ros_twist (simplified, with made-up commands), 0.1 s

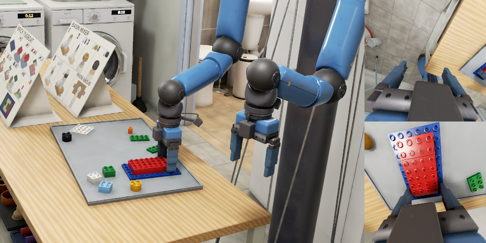R 411 -149 35, 0 0 -100, -39 -92 0, 73. L 495 229 207, 0 0 -100, 0 -100 0, 94. Base. Camera 1514 973 808, -67 -65 -38, -71 70 7

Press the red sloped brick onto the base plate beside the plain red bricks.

right_twist: {linear: {x: 0.000, y: 0.000, z: 0.000}, angular: {x: 0.00, y: 0.00, z: 0.00}}
right_gripper: {position: 0.073}
left_twist: {linear: {x: 0.000, y: 0.000, z: 0.000}, angular: {x: 0.00, y: 0.00, z: 0.00}}
left_gripper: {position: 0.094}
cmd_vel: {linear: {x: 0.000, y: 0.000}, angular: {z: 0.00}}
